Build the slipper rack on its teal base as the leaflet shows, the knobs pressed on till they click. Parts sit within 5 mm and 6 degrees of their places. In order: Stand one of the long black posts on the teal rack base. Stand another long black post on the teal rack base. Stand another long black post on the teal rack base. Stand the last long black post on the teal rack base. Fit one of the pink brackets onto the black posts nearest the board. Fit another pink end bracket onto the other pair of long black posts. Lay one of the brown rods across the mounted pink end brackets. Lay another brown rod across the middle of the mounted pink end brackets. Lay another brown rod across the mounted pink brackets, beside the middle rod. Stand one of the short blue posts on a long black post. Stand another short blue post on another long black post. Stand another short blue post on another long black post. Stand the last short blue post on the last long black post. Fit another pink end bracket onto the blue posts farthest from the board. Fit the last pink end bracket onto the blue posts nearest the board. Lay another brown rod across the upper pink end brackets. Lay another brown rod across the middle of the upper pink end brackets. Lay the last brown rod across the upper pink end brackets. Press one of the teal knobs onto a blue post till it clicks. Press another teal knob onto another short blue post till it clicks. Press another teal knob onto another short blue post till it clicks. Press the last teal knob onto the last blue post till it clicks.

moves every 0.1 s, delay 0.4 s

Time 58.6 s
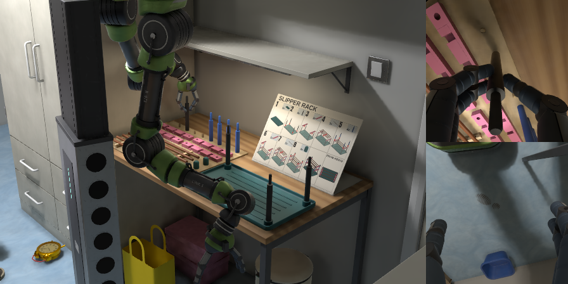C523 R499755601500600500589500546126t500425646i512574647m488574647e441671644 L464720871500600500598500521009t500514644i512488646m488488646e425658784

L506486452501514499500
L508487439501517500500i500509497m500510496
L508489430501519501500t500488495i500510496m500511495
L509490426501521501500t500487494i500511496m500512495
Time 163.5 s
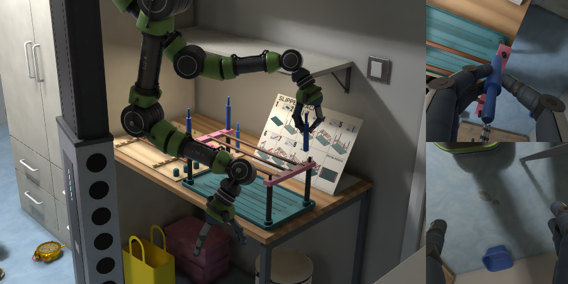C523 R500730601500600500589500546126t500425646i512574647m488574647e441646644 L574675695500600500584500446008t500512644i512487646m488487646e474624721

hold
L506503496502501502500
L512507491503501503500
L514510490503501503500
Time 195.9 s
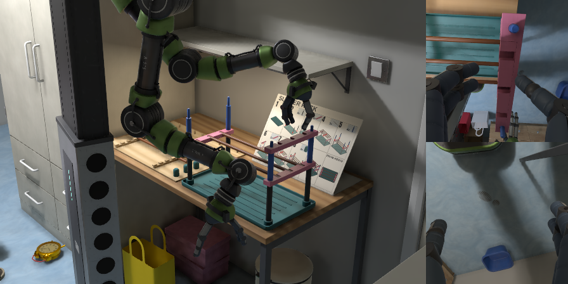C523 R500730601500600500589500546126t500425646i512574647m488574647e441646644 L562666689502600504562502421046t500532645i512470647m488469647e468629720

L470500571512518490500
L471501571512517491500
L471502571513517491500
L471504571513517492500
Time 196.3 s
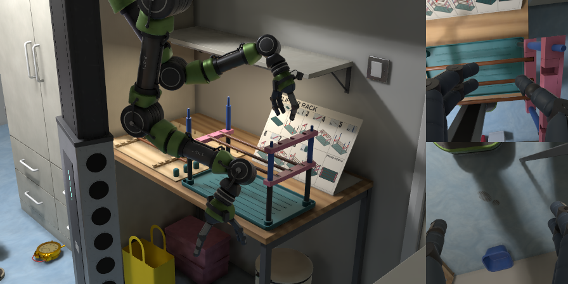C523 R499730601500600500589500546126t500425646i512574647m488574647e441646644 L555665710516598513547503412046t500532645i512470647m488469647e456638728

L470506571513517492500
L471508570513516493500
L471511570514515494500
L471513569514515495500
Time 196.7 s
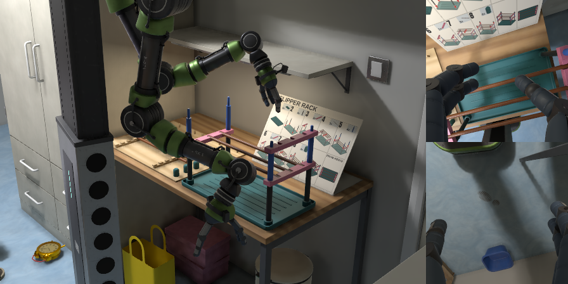C523 R499730601500600500589500546126t500425646i512574647m488574647e441646644 L546666733529593521531511406046t500532645i512470647m488469647e444643734

L471516569514514495500
L472519568513513495500
L472522567513512496500
L472525566512512497500
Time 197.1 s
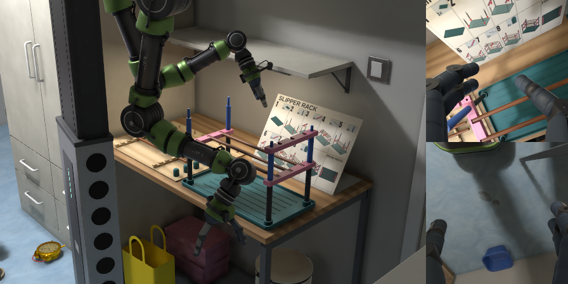C523 R499730601500600500589500546126t500425646i512574647m488574647e441646644 L538669755540588528516523404046t500532645i512470647m488469647e434646738

L471528565512512498500
L469531561511512501500
L465536556509512504500
L461541549507513508500
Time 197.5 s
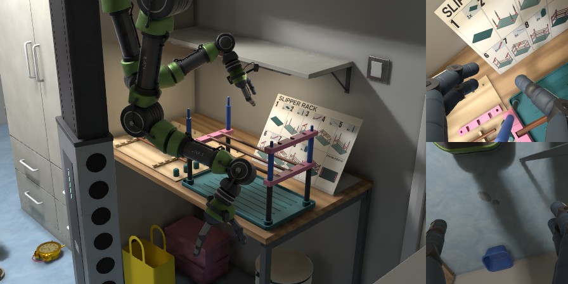C523 R499730601500600500589500546126t500425646i512574647m488574647e441646644 L529675776548581533504535407046t500532645i512470647m488469647e427647739

L457545542505515512500
L455548535504516515500
L453549529502516518500
L452550523500516520500
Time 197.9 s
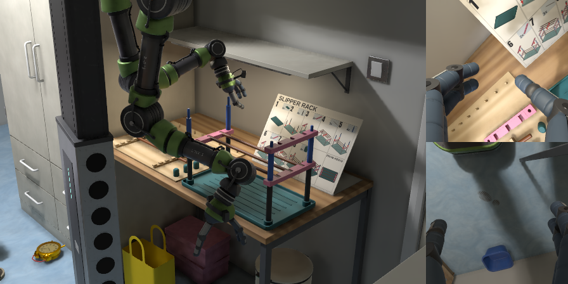C523 R499730601500600500589500546126t500425646i512574647m488574647e441646644 L519686794550579534491545411046t500532645i512470647m488469647e424648741

L452549519498516520500
L453548515497516521500
L453548512495517520500
L454547509494517520500
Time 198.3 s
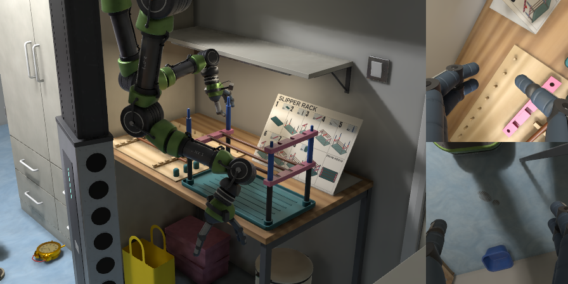C523 R499730601500600500589500546126t500425646i512574647m488574647e441646644 L505701804542586529468543416046t500532645i512470647m488469647e424647745

L455546507494516520500
L459542505493515519500
L463538503493514517500
L470529502494511513500
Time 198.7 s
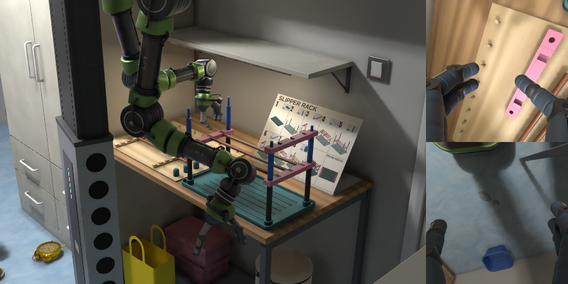C523 R499730601500600500589500546126t500425646i512574647m488574647e441646644 L491717809527595518445530422046t500532645i512470647m488469647e427646750

L478522501496508510500
L486513500498505506500
hold
hold
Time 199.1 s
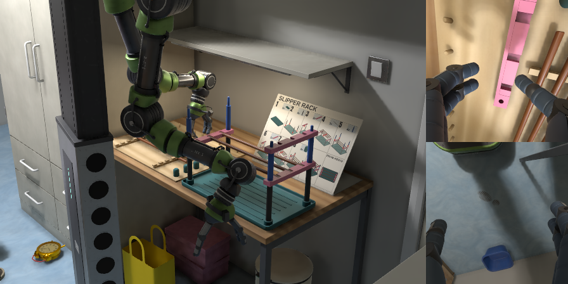C523 R499730601500600500589500546126t500425646i512574647m488574647e441646644 L478730810511599508429513430046t500532645i512470647m488469647e432644756

hold
hold
hold
hold
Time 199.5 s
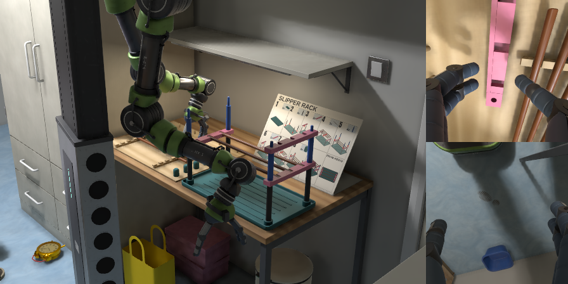C523 R499730601500600500589500546126t500425646i512574647m488574647e441646644 L475733810506600506426508433046t500532645i512470647m488469647e433643758

L500499499
hold
L501499498
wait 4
L500506500t500499500i500501500m500501500
L500513501t500500501i500501500
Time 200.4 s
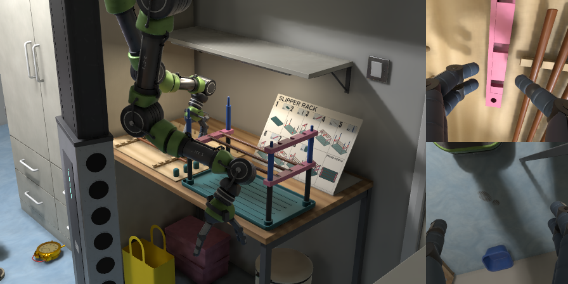C523 R499730601500600500589500546126t500425646i512574647m488574647e441646644 L475733810506600506426508433046t500532645i512470647m488469647e433643758

L501520501t500495499i500504499m500504499
L501523501500500499500t500497500i500503500m500504500
L501522500t500495500i500505500m500505500
L500518501t500496500m500504500
L500511500t500495500i500504500m500505500
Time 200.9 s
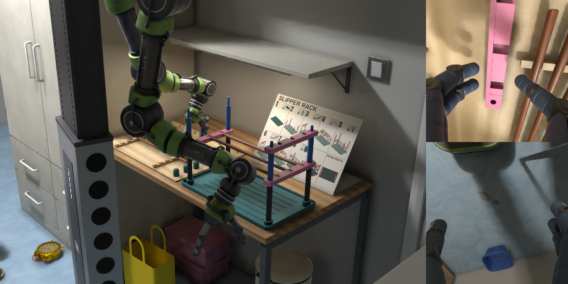C523 R499730601500600500589500546126t500425646i512574647m488574647e441646644 L475735810506600506426508433045t500531646i512470647m488470647e435642760

Lt500495500i500504500m500505500
Lt500495500i500504500m500505500
L499500499t500495500i500504500m500505500
Lt500501500i500504500m500499500
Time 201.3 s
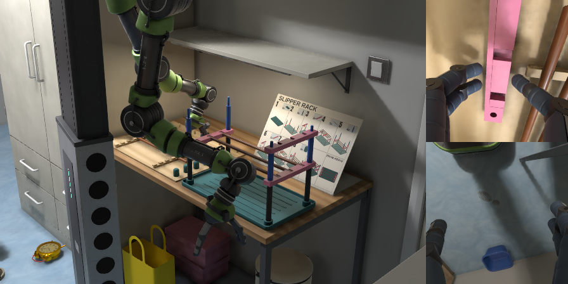C523 R499730601500600500589500546126t500425646i512574647m488574647e441646644 L476742810506600505426509433034t500526645i512475646m488475647e438640763

Lt500494498i500504499m500505499
Lt500486495i500510497m500511496
Lt500480492i500514495m500516495
L499498499
L499490499i500514495
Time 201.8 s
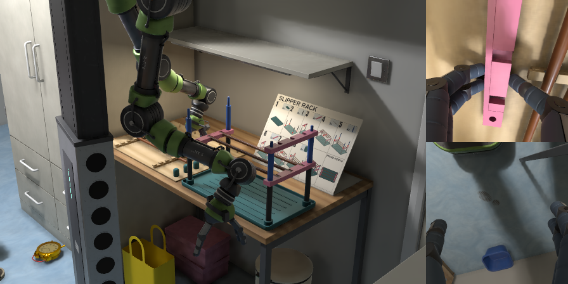C523 R499730601500600500589500546126t500425646i512574647m488574647e441646644 L476743810507600506426509433027t500522645i512479647m488478647e438639764

L500481499501499500500m500516495
L501477497501497499500i500515495
L503477494502493498500
L505479489503489497500
L509479484504484495500
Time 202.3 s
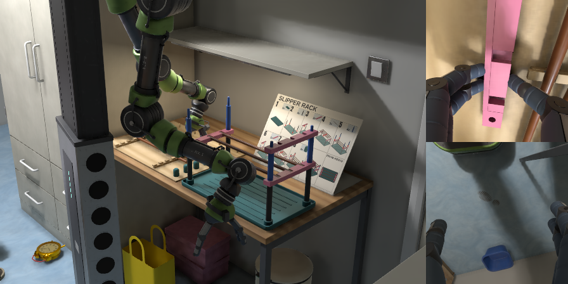C523 R499730601500600500589500546126t500425646i512574647m488574647e441646644 L476742810507600506426509433025t500520644i512479646m488479646e437640762

L511477480504481494500
L512474478504478492500
L512471476504476492500
L512469475504475491500
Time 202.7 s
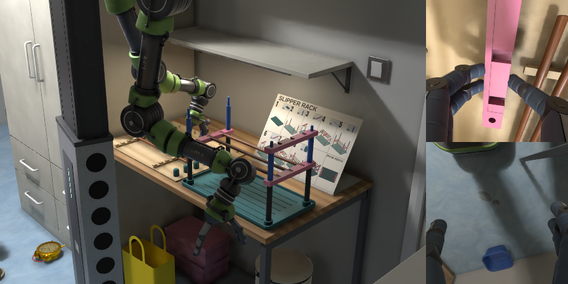C523 R499730601500600500589500546126t500425646i512574647m488574647e441646644 L477735809508599509432512428024t500520644i512479646m488479646e432643756

L511467475503475491500
L510464475502475491500
L509461474500475491500
L508457474499475491500
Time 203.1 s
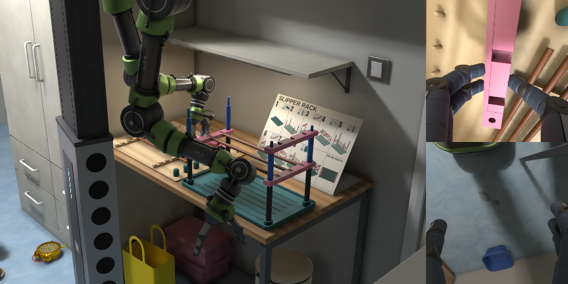C523 R499730601500600500589500546126t500425646i512574647m488574647e441646644 L481727802512598516451520415024t500520644i512479646m488479646e425647747

L507453473498474492500
L506449473497474492500
L505446472496474493500
L504444471495475494500
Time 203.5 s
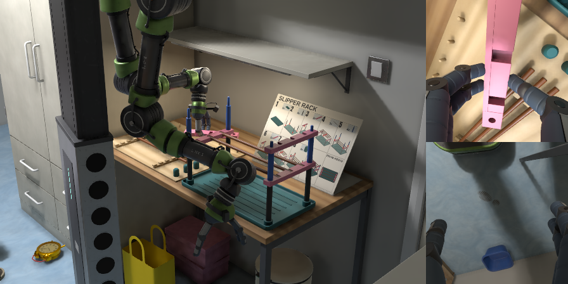C523 R499730601500600500589500546126t500425646i512574647m488574647e441646644 L485716795516596522478526406024t500520644i512479646m488479646e417648738

L503442469494475495500
L503441467493475496500
L504439464492474497500
L504439461491474498500
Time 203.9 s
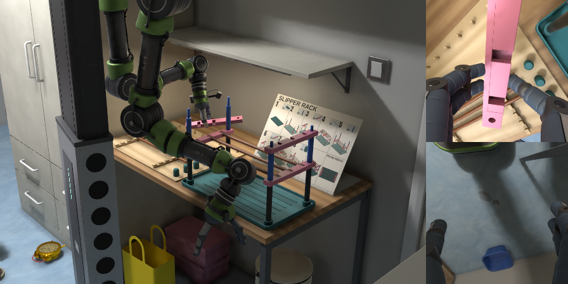C523 R499730601500600500589500546126t500425646i512574647m488574647e441646644 L487701787517595525507524403024t500520644i512479646m488479646e411649732

L505439457491475500500
L505443452490476502500
L504452446490478504500
L504463441490480506500
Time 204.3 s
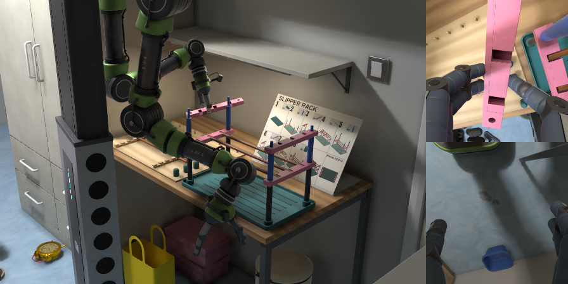C523 R499730601500600500589500546126t500425646i512574647m488574647e441646644 L489682777515596522534516407024t500520644i512479646m488479646e408649730

L502478438491484508500
L501491440492487509500
L500500449493491508500
L499504462495495506500
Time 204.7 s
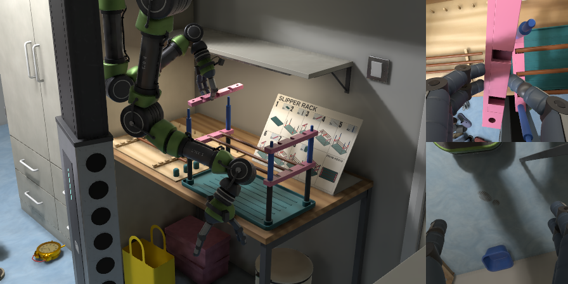C523 R499730601500600500589500546126t500425646i512574647m488574647e441646644 L490665762508598516556509418024t500520644i512479646m488479646e409649731

L499503477497497504500
hold
hold
L499500498499500500500
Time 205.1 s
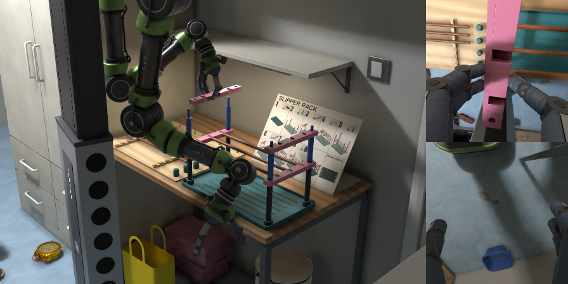C523 R499730601500600500589500546126t500425646i512574647m488574647e441646644 L491662744497600508566508426024t500520644i512479646m488479646e409649732

hold
hold
L493500506501500500500t500483494m500516494
L487501513502500499500
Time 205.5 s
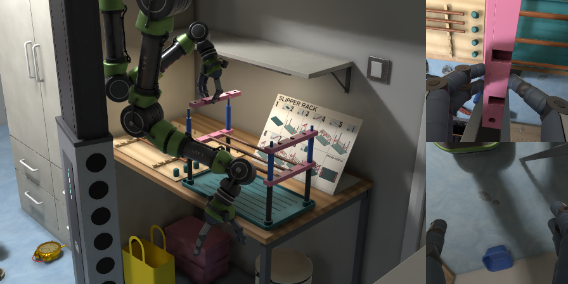C523 R499730601500600500589500546126t500425646i512574647m488574647e441646644 L491663740494600506567509427024t500520644i512479646m488479646e409649732

L482503518502501499500
L482505518502501499500
L485508513
L491511508502500500500
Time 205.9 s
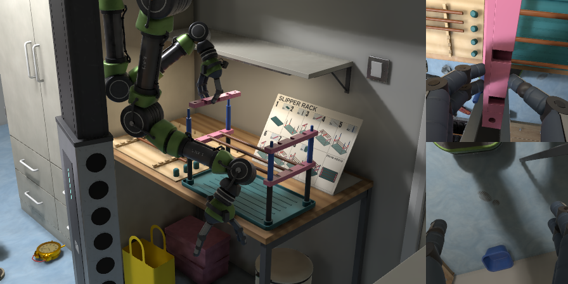C523 R499730601500600500589500546126t500425646i512574647m488574647e441646644 L490663740494600506567508426024t500520645i512479646m488479646e408649732

L495514504
L498517501
L499519500
L499520500
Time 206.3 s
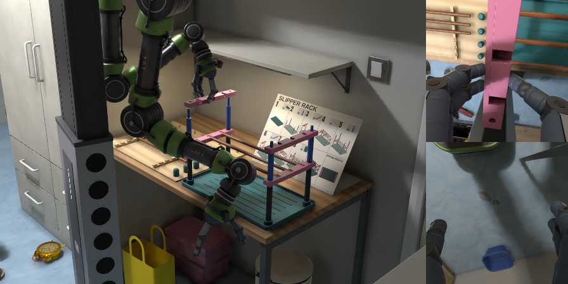C523 R499730601500600500589500546126t500425646i512574647m488574647e441646644 L485665745495600508567509426024t500521645i512479646m488479646e404648730

L499519500
L498518500
L499512500
L499507499
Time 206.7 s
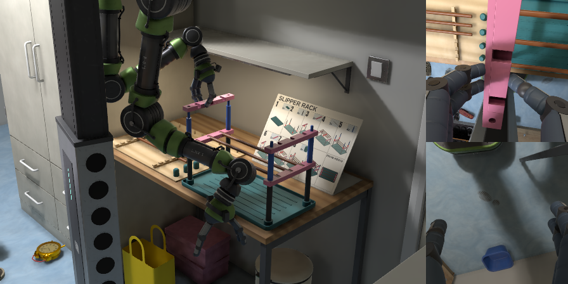C523 R499730601500600500589500546126t500425646i512574647m488574647e441646644 L485670746495599509567510426024t500521645i512479646m488479646e401648729

hold
hold
L499500500
hold
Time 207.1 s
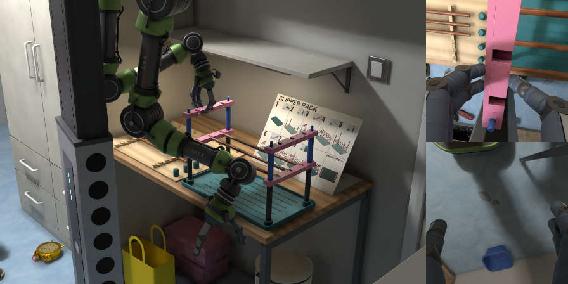C523 R499730601500600500589500546126t500425646i512574647m488574647e441646644 L485676746495599509567510426024t500521645i512479646m488479646e399648728

Lt500487496i500512496m500512497
Lt500496499i500504499m500504499
L500499499t500501500i500499500m500499500
Lt500502500i500498500m500498500
Lt500503500i500497500m500497500
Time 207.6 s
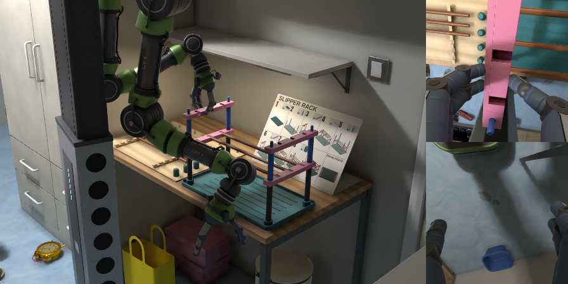C523 R499730601500600500589500546126t500425646i512574647m488574647e441646644 L485676746495599509567510426025t500521645i512479646m488479646e399648728

Lt500504500i500496500m500496500
Lt500506500i500494500m500494500
hold
Li500497500
L499498500t500502500
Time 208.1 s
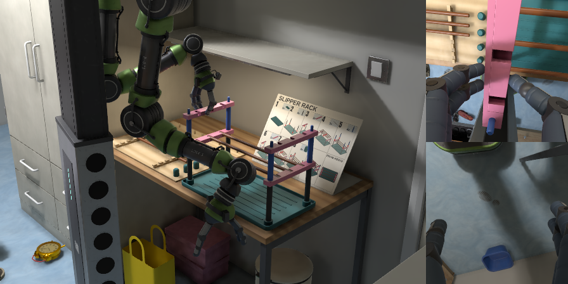C523 R499730601500600500589500546126t500425646i512574647m488574647e441646644 L485676746495599509567510426032t500525645i512476647m488476647e399648728

L500489499
L500479498t500502500i500498500m500498500
L500472501500501499500
L499472506501502498500i500499500m500499500
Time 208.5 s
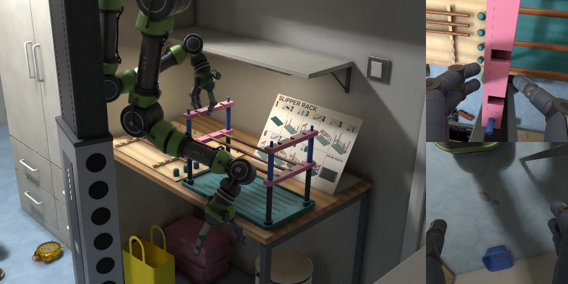C523 R499730601500600500589500546126t500425646i512574647m488574647e441646644 L485676746495599509567510426041t500529645i512471647m488471647e399648728

L497478519503504496500
L493486531505506494500m500501500
L490498545508510493500t500496499i500504499m500504499
L488509553509515493500t500498500i500502500m500502500
